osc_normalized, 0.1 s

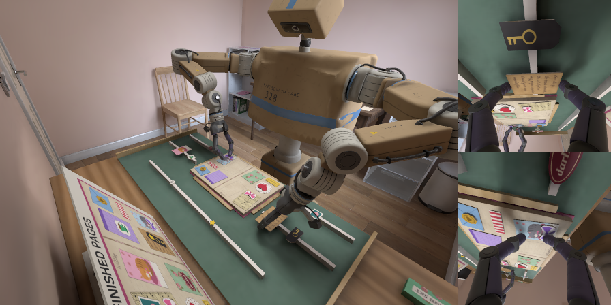R 292 -121 49, 5 43 -90, -99 -11 -11, 29, tips 0 -23 146, 0 22 146. L 404 216 36, -1 -42 -91, 100 -1 0, 81, tips 0 50 146, 0 -48 146. Base. Camera 798 448 524, -58 -63 -52, -74 67 2

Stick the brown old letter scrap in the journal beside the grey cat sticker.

[0.000, -0.004, 0.042, 0.000, 0.000, 0.000, 0.35, 0.000, -0.062, 0.000, 0.000, 0.065, 0.002, -0.001, 0.001, 0.010, 0.000, 0.000, 0.000, -0.06, 0.000, 0.000, 0.000, 0.000, 0.000, 0.000, 0.000, 0.000, 0.000]
